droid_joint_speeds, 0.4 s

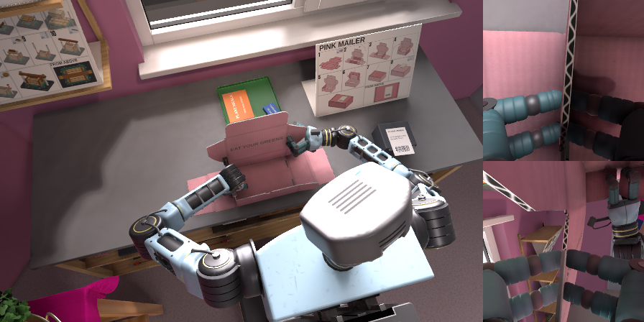R joints 24 35 -42 75 -40 54 -13, 508 -71 912, 23 97 -5, -97 23 5, 0, tips 19 -5 107, 19 7 108, -19 5 108, -19 -8 108. L joints 46 43 -82 105 -140 72 -21, 430 149 779, 23 0 -97, 2 -100 0, 0, tips 19 6 106, 19 -7 105, -19 -7 107, -19 6 107. Torso joints 738. Base. Camera -7 205 1956, 41 -9 -91, -24 -97 -1

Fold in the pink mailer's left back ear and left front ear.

[0.49, -0.32, -0.22, -0.85, 0.03, 0.74, 0.31, 1.00, 0.000, -0.003, 0.003, 0.000, 0.002, 0.005, 0.000, 0.003, 0.003, 0.000, -0.003, 0.003, 0.00, 0.01, 0.00, 0.01, 0.00, -0.01, -0.01, 1.00, 0.000, 0.000, 0.000, 0.000, 0.000, 0.000, 0.000, 0.000, 0.000, 0.000, 0.000, 0.000, 0.000, 0.000, 0.000, 0.000]
